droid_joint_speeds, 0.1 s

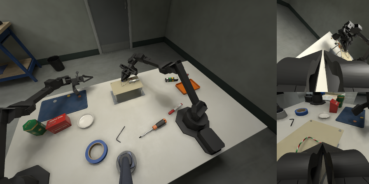R joints 20 48 54 56 93 72, 494 -132 116, -43 72 -55, 85 53 3, 0. L joints 20 53 55 85 60 118, 609 79 112, 11 -96 -24, -72 -25 65, 3. Camera -88 -29 664, 60 -24 -77, -37 -93 0

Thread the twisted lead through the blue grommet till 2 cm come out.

[0.00, 0.00, -0.01, 0.00, 0.01, 0.00, 1.00, 0.00, 0.00, 0.00, 0.00, 0.00, 0.00, 0.95]
